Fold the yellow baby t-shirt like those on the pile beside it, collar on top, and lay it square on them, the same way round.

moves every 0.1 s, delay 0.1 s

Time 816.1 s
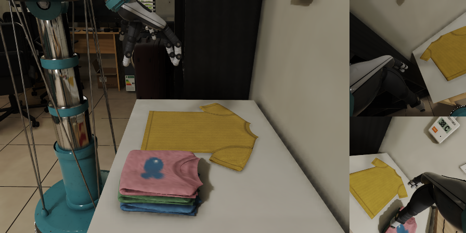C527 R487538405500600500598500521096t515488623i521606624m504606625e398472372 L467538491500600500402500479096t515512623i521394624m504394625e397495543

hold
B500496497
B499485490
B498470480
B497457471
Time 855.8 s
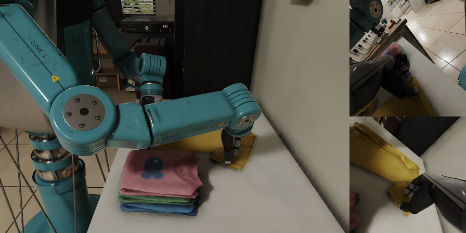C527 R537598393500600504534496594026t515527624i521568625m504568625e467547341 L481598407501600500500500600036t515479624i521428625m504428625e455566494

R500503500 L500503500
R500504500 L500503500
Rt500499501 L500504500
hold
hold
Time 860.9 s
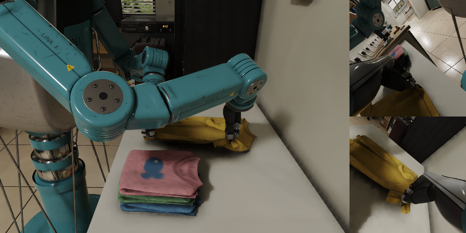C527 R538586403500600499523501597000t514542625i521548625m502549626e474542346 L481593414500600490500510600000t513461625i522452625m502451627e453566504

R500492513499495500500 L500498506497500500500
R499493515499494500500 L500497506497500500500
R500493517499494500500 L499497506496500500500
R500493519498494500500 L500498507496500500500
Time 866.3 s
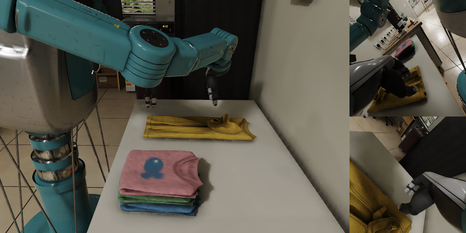C527 R533582454511599495500505600036t515521624i521572626m504572625e488529377 L479583450500599486474514595031t515476624i521431625m504430625e437559538

hold
R501500499501504500500t500503500i500497500m500498500
R502500498501508501500t500504500m500499500
R503501496501510501500t500509499i500495499m500498500
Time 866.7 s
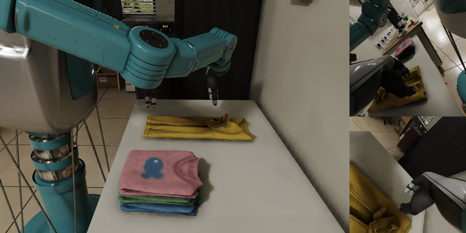C527 R534582454510599495506504600032t515523624i521570626m505571625e487530375 L479583450500599486474514596031t515476624i521431625m504430625e437559538

R503501496501511500500t500502500i500498500m499500500
R503501496501512500500t500499500i501500500m500498500
R503500496501513501500i500501500
R504500495501514501500m500499500
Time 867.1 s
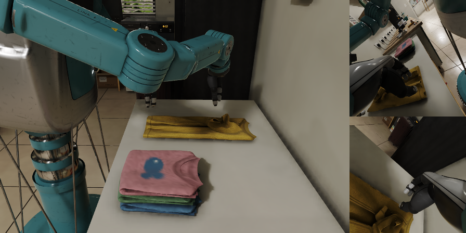C527 R535582452508600495523503597029t515525624i521569625m504570625e487531372 L479583450500599486474514596031t515476624i521431625m504430625e437559538

R505500495501515500500
R504500495501516500500
R504501495501517501500
R504501494502517501500
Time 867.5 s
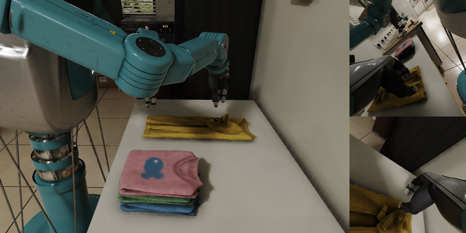C527 R537582450506600495546502589030t515525624i521569625m504569625e486532369 L479583450500599486474514596031t515476624i521431625m504430625e437559538

R505500494502517500500
R505500494501518501500e499501497
R504501495501518501500
R504501494501518500500
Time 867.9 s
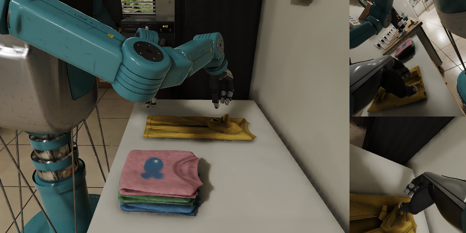C527 R539583447504600496568501574030t515525624i521569625m504569625e485533368 L479583450500599486474514596031t515476624i521431625m504430625e437559538

R504500494501517501500
R505500494501517501500
R504501495502517500500
R504501495502516500500
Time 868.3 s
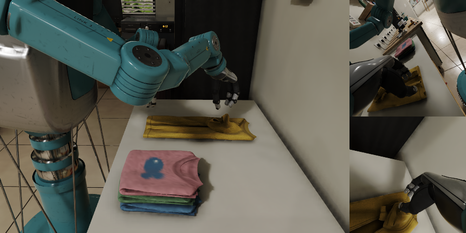C527 R541583445502600498584500554030t515525624i521569625m504569625e484536369 L479583450500599486474514596031t515476624i521431625m504430625e437559538

R504500495501515501500
R504500496501515501500
R503501496501514500500
R503501496500513500500
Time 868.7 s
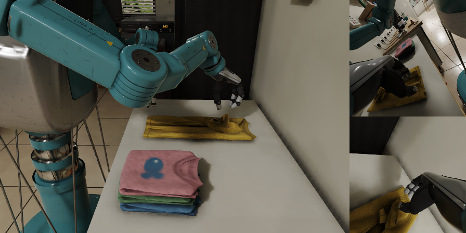C527 R542583443501600499594500534030t515525624i521569625m504569625e483538370 L479583450500599486474514596031t515476624i521431625m504430625e437559538

R503500496500512501500
R502500497501510501500
R502501497501508500500
R501501498500505500500
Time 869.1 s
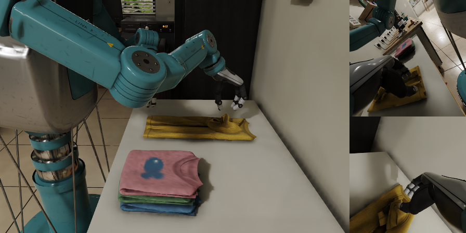C527 R543583441500600501598500519030t515525624i521569625m504569625e483538373 L479583450500599486474514596031t515476624i521431625m504430625e437559538

hold
hold
R500502500
R499505500e500499499
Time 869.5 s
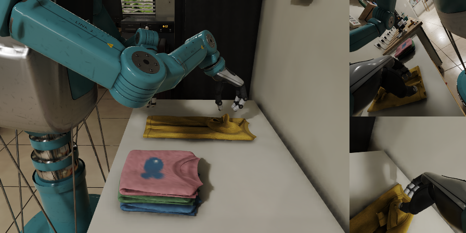C527 R543583441500600500599500517030t515525624i521569625m504569625e483539373 L479583450500599486474514596031t515476624i521431625m504430625e437559538

R499508500
R499509499
R499510500
R499509500
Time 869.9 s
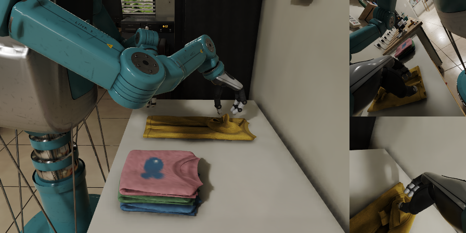C527 R543587441500600500599500517030t515525624i521569625m504569625e482539373 L479583450500599486474514596031t515476624i521431625m504430625e437558538

R499508500
R499507499
hold
R500502500
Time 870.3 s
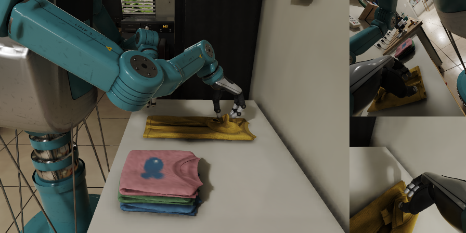C527 R542590441500600500599500517030t515525624i521569625m504569625e481541373 L479583450500599486474514596031t515476624i521431625m504430625e437558538

hold
hold
Rt500503500i500498500m500497500
Rt500505500i500496500m500495500
hold
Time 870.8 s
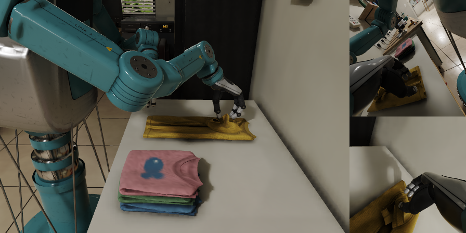C527 R543590441500600500599500517026t515527624i521567625m504567625e481541373 L479583450500599486474514596031t515476624i521431625m504430625e437558538

Rt500504500i500496500m500495500
Rt500504500i500496500m500495500
Rt500504500i500496500m500495500
Rt500504500i500496500m500495500
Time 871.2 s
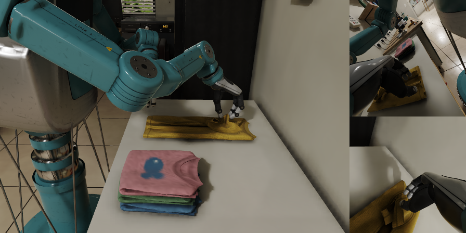C527 R543590441500600500599500517015t515532624i521563625m504561625e481541373 L479583450500599486474514596031t515476624i521431625m504430625e437558538

Rt500504500i500496500m500495500
Rt500504500i500496500m500495500
Rt500504500i500496500m500495500
Rt500504500i500495500m500495500
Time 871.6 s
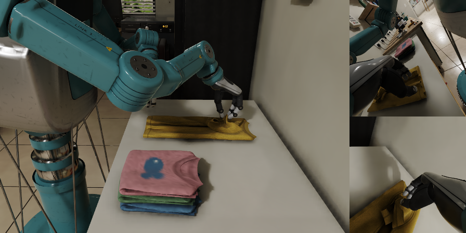C527 R543590441500600500599500517005t515536624i521558625m504555625e481541373 L479583450500599486474514596031t515476624i521431625m504430625e437558538

Rt500505500i500495500m500495500
Rt500505500i500495500m500495500
Rt500505500i500495500m500494500
Rt500507499i500494499
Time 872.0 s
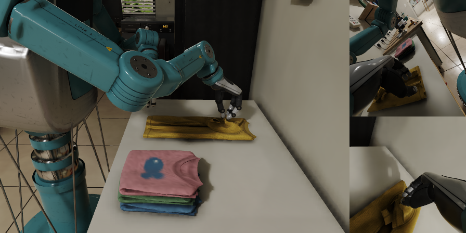C527 R543590441500600500599500517000t515538625i521554626m504551627e481541373 L479583450500599486474514596031t515476624i521431625m504430625e437558538

Rt500504499i500493498
Rt500508498i500495499m500496498
Rt501512496i499493497m501494496
Rt501517495i499491497m501493496
hold
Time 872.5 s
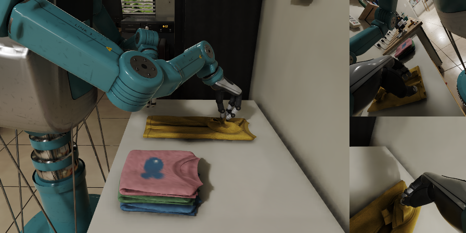C527 R543590441500600500599500517000t515537626i521552626m504551627e481541373 L479583450500599486474514596031t515476624i521431625m504430625e437558538

hold
hold
Rt501517494i499490496
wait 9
R500500503497500499500
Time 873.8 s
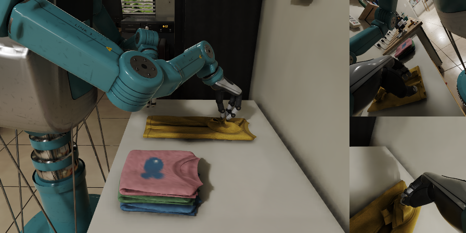C527 R543590441500600500599500517000t516537626i522552626m504551627e481541373 L479583450500599486474514596031t515476624i521431625m504430625e437558538

R500500506494500499500
R500500508491499500500
R500501509490500500500
R500501510489500500500e506486525
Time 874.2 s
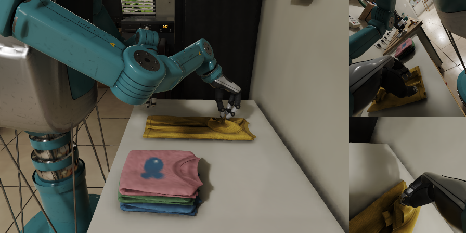C527 R543590444500599488598502517000t516537626i522552626m504551627e482538381 L479583450500599486474514596031t515476624i521431625m504430625e437558538

R500501510488500500500e507482527
R501502510487500500500e504481531
R501504510486500499500e499483536
R501505509486500499500e493488538
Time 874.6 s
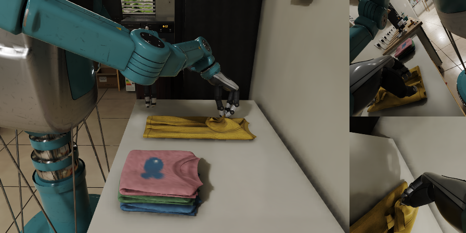C527 R543591447500595469598505517000t516537626i522552626m504551627e484531394 L479583450500599486474514596031t515476624i521431625m504430625e437559538

R500506508488500500500e489492537
R500506506490500500500e487495534
R500504505491500500500e486496530
R499503503e491498518
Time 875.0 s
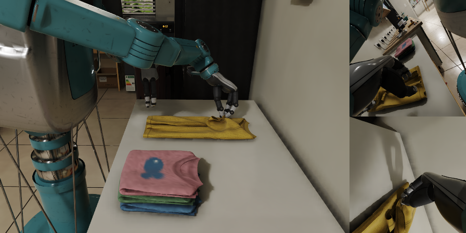C527 R543594449500589454598508515000t516537626i522551626m504551627e479528409 L479583450500599486474513596031t515476624i521431625m504430625e437559538

hold
hold
hold
hold
Rt500515495i498493497m501494496
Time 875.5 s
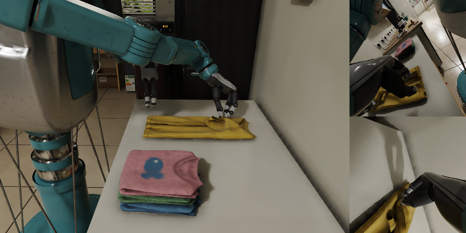C527 R543594450500588453598508515000t516537626i522551626m504551627e478528411 L479583450500599486474514596031t515476624i521431625m504430625e437559538

Rt500505497i499501499m500502498
Rt500495499i499510500m500511500
Rt500491499i500510499m500511500
Rt500488500i500513500m500512499
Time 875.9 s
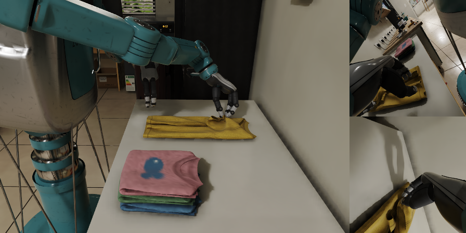C527 R543594450500588453598508515009t515535625i521558625m504559627e478528410 L479583450500599486474514596031t515476624i521431625m504430625e437559538

Rt500493500i500507500
Rm500503499
hold
hold
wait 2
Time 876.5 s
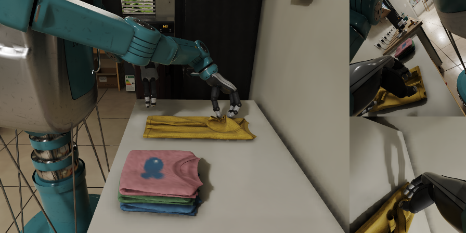C527 R543594449500588453598508515023t515528624i521565625m504565625e478528410 L479583450500599486474514596031t515476624i521431625m504430625e437559538

hold
R500499501501500499500
R500498503503500499500
R500496503505500500500
R500493502508499501500
R499489501510499501500
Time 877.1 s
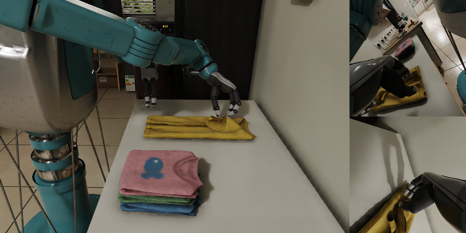C527 R543593451501591458598507516023t515528624i521565625m504565625e481528405 L479583450500599486474514596031t515476624i521431625m504430625e437559538

R497486498512499500500
R496485497513499500500
R495486495513499501500e511499464
R493487494512498501500e509497465
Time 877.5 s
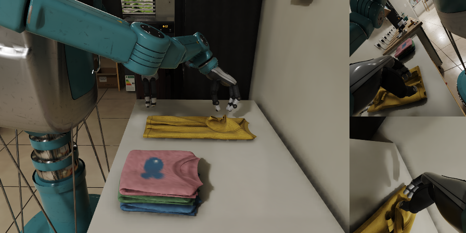C527 R541587451501597476598503519023t515528625i521565625m504565625e486529390 L479583450500599486474514595031t515476624i521431625m504430625e437559538

R491489491511498501500e506500465
R489491489510498501500
R487492488509498501500
R487492488507498501500
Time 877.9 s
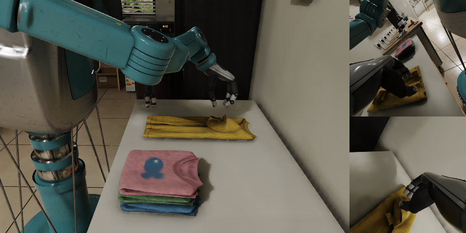C527 R537582447501600491597501522023t515528625i521565625m504565625e487530375 L479583450500599486474514595031t515476624i521431625m504430625e437559538

R488494488506498501500
R492497491505499501500
R497499496
R500500499500500500500
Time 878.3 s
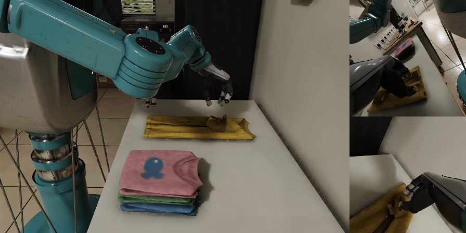C527 R533580443501600500597499524023t515528625i521565625m504565625e486532367 L479583450500599486474514596031t515476624i521431625m504430625e437559538

hold
hold
R493500495501499500500t500499500i500502500m500502500 L501500502500497500500t500498500i500501500m500501500
R486500489502497500500 L501500503500494501500t500493499i500505499m500503499
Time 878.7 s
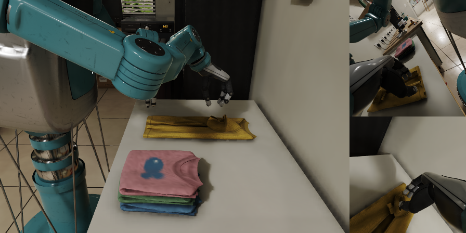C527 R533580443501600500597499525023t515528624i521565625m504565625e486532366 L479583450500599486473514595031t515476624i521431625m504430625e436559538

R482500484502496500500 L500501504500492501500t500498500i500502500m500501500
R480501483502496500500 L501502504500491501500t500493498i500505499m500503499
R478501483502495500500 L502502504500489502500t500502500i500499500m500501500
R475501482502495501500e491500472 L502501504501488502500
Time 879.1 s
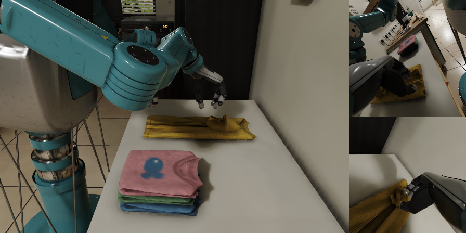C527 R524580437501600503595498530025t515527624i521567625m504567625e482534354 L479584452500599486461513591022t515470623i521435625m505433625e433559538

R473502482502495501500e490500471 L501502503501487502500i500498501
R473502484503494500500e488502473 L501502503500487501500t500502501
R472503487503494500500e486503475 L501503502500487502500
R471502490503494500500 L501503502500486502500
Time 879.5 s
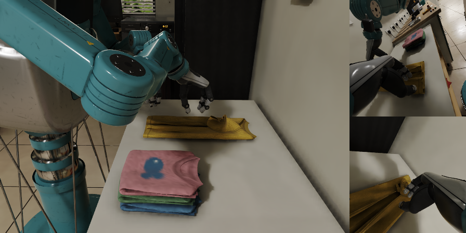C527 R513581430501600507592496538025t515527624i521567625m504567625e477535343 L480585453500599486444512582026t515474624i521433626m505433625e428562536

R470503493502495500500 L501503501500486501500
R470504496502496501500 L501503500500487501500
R471506498502496501500 L502504500500488502500
R472508498501497500500 L501505499501489502500
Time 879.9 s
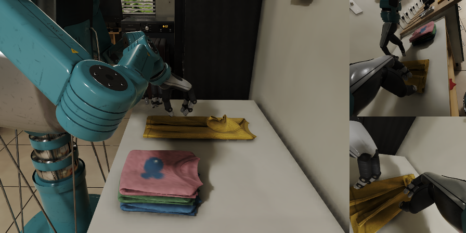C527 R500582427500599511589495544025t515527624i521567625m504567625e471538337 L480586453500599486428510569026t515474625i521433626m505433625e422565532

R473509499501498500500 L501505498501490501500
R475509499501498500500e491507496 L501504498500491501500
R477510499501498500500e492506496 L501504497500492501500
R479510500501498500500 L501504497500492501500
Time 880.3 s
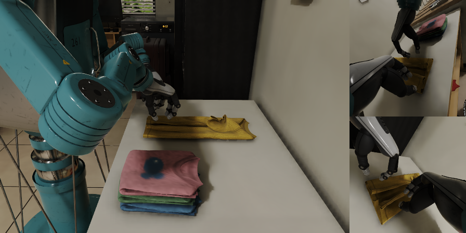C527 R489586427500599513588494548025t515527624i521567625m504567625e467541335 L481588453500599486419508558026t515474625i521433626m505433625e419567526

R482509500501498500500 L500504497500493501500
R485507500 L500504497500495500500
R491504500 L500502499500497500500
hold
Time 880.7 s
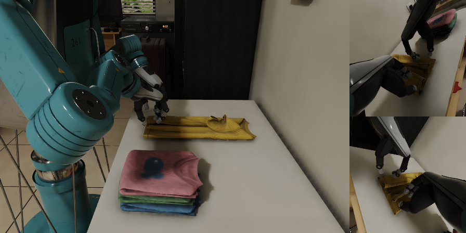C527 R481589427500599514587493549025t515527624i521567625m504567625e464544334 L481590451500599486414507550026t515474625i521433626m505433625e416569523

hold
hold
R500503500 L500503499
R500506500 L500507499
R499509499 L499509500
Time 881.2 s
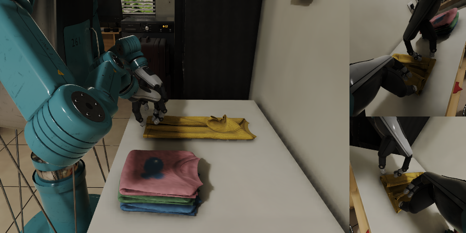C527 R481590427500599514587493549025t515527624i521567625m504567625e463545334 L481590451500599486414507550026t515474625i521433626m505433625e416569523

R499510499500499500500 L499510501
R499510500 L499510500
R499510500 L500510500
R499509500 L500509500
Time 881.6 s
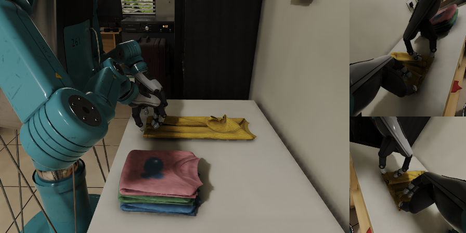C527 R480594427500599514586493550025t515527624i521567625m504567625e461546334 L481594451500599486414507550026t515474625i521433626m505433625e414568524

R499508500 L499507500
L499504500
L500502500
R500500500
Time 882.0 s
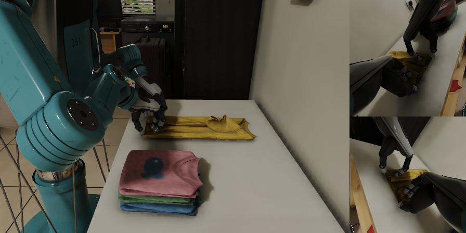C527 R480597427500599514586493550025t515527624i521567625m504567625e460547334 L480597451500599486414507550026t515474625i521433626m505433625e413568524

hold
hold
R500501500 L500501500
R500503500 L500502499
R500504500 L500503499
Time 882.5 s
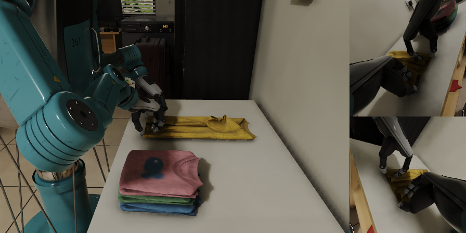C527 R480598427500599514586493550025t515527624i521567625m504567625e460547334 L481598451500599486414507550026t515474625i521433626m505433625e413568524

R500503501 L500504499
R500503501 L500504500
R500504500 L500503500
Rt500499500 L499504500
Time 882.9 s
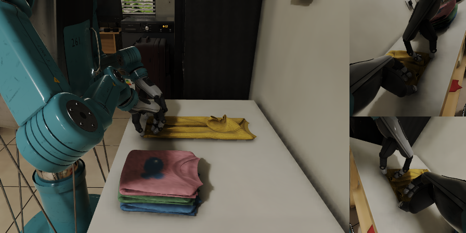C527 R480598427500599514586493550025t515527624i521567625m504567625e460547334 L481599451500599486414508550026t515474625i521433626m505433625e413568524

Lm499499501
Rt499499500m500501501
L500503500
Li500499500
Rm500502501 Lm500498502
Ri500501500
Rt500499500
hold
Li500500499
R500504500t500502500i500498500m500499501 Lt500497500i500503500m500502501
R500503500t500504500i500496500m500496500 L500503500t500495500i500505500m500505500
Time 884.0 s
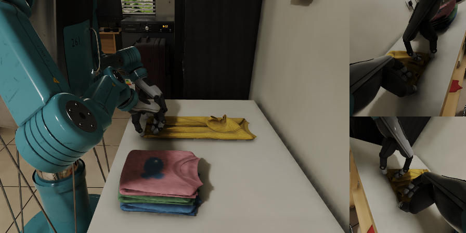C527 R480599427501599514586492550025t515526624i521567625m504566625e460548334 L481598451501599486414508550025t515473624i521433625m504434625e413568523

R501503501 L501503500t500495500i500504500
R501503501t500504500i500496500m500496500 L502504499t500495500i500505500m500505500
R501503501t500504500i500496500m500496500 L502503499t500495500i500505500m500504500
R501503501i500496500 L501503499t500495500m500504501
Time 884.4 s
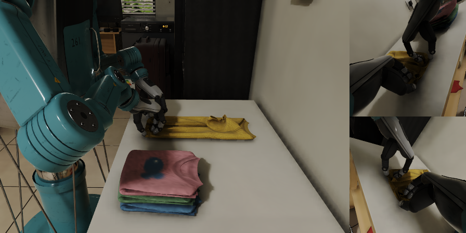C527 R481598428501599514586492550016t516531624i521562625m504562624e460548335 L482599450501599486414508550013t515468625i521439625m504440625e414569523

R502503501t500504500i500496500m500497501 L501503499t500495500i500505500m500504501
Rt500504500i500496500m500497501 L501504500t500495500i500505500m500504501
R501503500t499504500i500496500m500497501 L501504500t500495500i500505500m500504501
R502503501t499504500i500496500m500496501 L501504500t500494500i500506500m500499501
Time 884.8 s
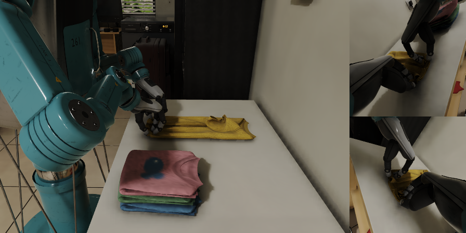C527 R482598428501599514586492550008t516535624i521558625m504558625e461548335 L483598450501599486414508550003t516463625i521444626m504445625e414569522

Rt500505500i500495500m500496501 L501504499t499494499i500506499m500498500
R501504500t500505500i500495500m500496501 Lt499492499i500507499
Rt500506500i500495500m500495500 Lt500494499m500499501
R499504499t500507499i500494499m500501500 Lt500492497i499506498m500501500
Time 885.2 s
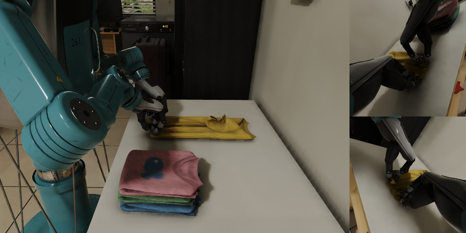C527 R483598429501599514586492550001t515537625i521554626m504553625e461547336 L483598450501599486414508550000t515460626i522447626m504445624e415569522

R499504499t500505499i500494499m500501500 L500503501t501485495i498510496m500504500
R499504499t500508497i499496498m500498499 Lt502480492i498513494m500505498
Rt501513496i499492497m500495499 Lt502481493
Rt501519493i499489495m500493498
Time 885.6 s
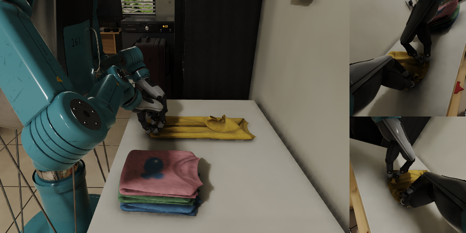C527 R482598429500599514586492550000t515537626i521551626m504553625e461548336 L483598450500599486414508550000t515459625i521447626m504447624e415569522

Rt502522492i499489495 Li499514495m500503499
Rm501494497
Rm501494498
hold
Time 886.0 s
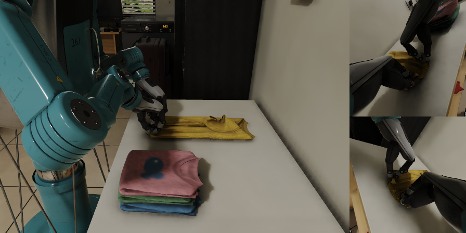C527 R482598429500599514586492550000t515537626i521549625m504552625e461548336 L483598450500599486414508550000t515459625i522448626m504448624e415569522

hold
R500500498 L500500501501500501500
R500496497t502523492 L500496502
R501492497m500494497 L500491502
R501489498500501500500i499494497 L500488503
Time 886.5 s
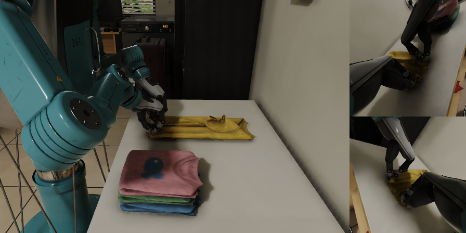C527 R482596428500599514586493550000t514541625i521545624m504551625e462547335 L483597450500599486414506550000t515459625i522448626m504448624e416569522

R501487499 L501487502500499500500
R502487498499501501500 L502487502
R503487499 L503487501500499501500
R504488499500501500500 L503488501
